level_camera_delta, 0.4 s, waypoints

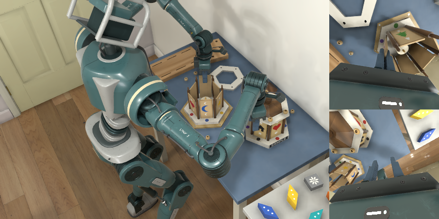R 182 1170 947, 0 100 0, 14 0 -99, 36. L 26 1291 1313, -3 99 -12, -3 -12 -99, 4. Base. Camera 1413, -9 74 66, 99 12 0

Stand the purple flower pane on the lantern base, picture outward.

R500500500 L498508485513500498496 B500500500
